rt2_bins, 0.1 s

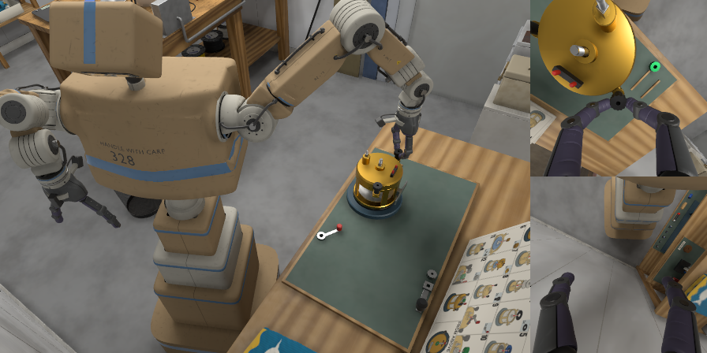R 265 -101 286, 0 0 -100, 0 100 0, 126, tips 0 -74 146, 0 74 147. L -148 657 170, 0 0 -100, -95 -31 0, 18, tips 0 17 146, 0 -17 146. Base. Camera 727 460 999, -66 -16 -74, -15 98 -8

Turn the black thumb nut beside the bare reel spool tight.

0 128 128 128 128 128 128 0 128 128 128 128 128 128 128 128 128 128 128 85 249 128 128 128 128 127 129 128 128 128
